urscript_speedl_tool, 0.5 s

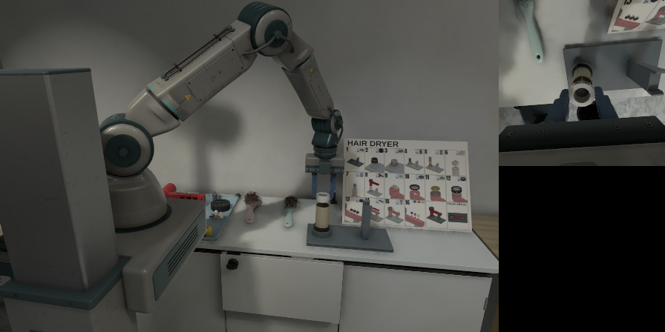R 217 409 987, 0 100 1, 98 0 -18, 40. Base. Camera 557, -1 31 95, 100 2 0

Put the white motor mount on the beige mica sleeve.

speedl(in_tool([0.000, 0.000, 0.040, 0.00, 0.00, 0.00]), a=5)
rq_move(176)
set_base([0.000, 0.000, 0.000])
